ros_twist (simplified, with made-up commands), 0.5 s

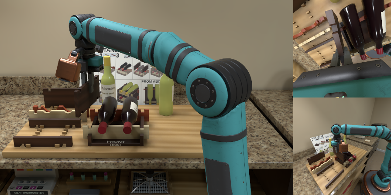R 609 357 1082, 1 1 -100, -40 -92 -1, 12. Camera -464 342 1450, 92 -17 -36, -19 -98 0

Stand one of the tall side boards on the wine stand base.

twist: {linear: {x: -0.020, y: -0.012, z: -0.053}, angular: {x: -0.01, y: 0.01, z: 0.25}}
gripper: {position: 0.000}
